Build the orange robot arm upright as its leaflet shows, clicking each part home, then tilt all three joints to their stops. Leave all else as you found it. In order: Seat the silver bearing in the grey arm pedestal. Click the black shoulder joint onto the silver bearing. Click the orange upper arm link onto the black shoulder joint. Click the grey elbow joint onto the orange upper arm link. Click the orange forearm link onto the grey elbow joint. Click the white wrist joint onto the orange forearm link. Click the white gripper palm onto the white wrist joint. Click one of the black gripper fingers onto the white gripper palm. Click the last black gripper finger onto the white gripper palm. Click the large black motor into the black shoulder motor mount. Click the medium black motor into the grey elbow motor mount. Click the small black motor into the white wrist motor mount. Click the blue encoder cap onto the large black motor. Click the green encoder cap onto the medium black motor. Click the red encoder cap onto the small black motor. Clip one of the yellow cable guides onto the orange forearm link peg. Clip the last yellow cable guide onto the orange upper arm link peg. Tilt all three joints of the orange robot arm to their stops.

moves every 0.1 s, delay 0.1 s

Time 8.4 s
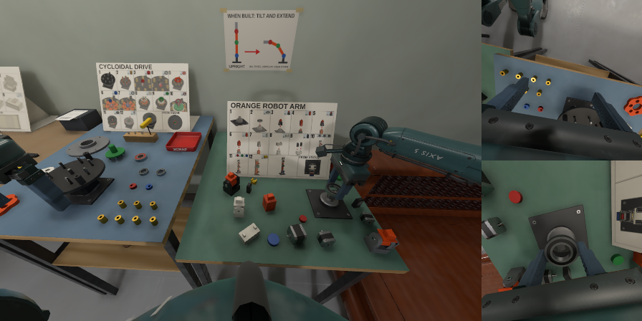C539 R570603345500600499497501600054e617543288 L399562290500600500400500496110e373508220 E498539

E439497
hold
hold
hold
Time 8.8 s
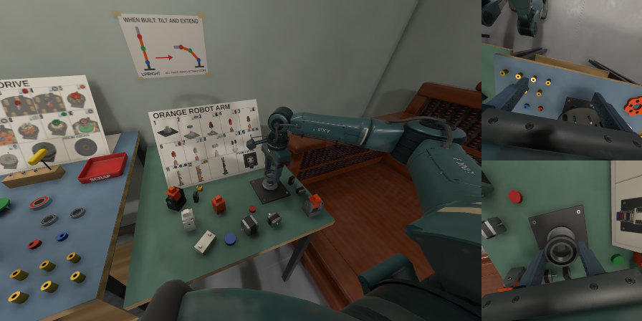C538 R528603361500600499464501593054e592543323 L386563253500600500407500463110e384509178 E479538

hold
hold
hold
R500504500
R501508499
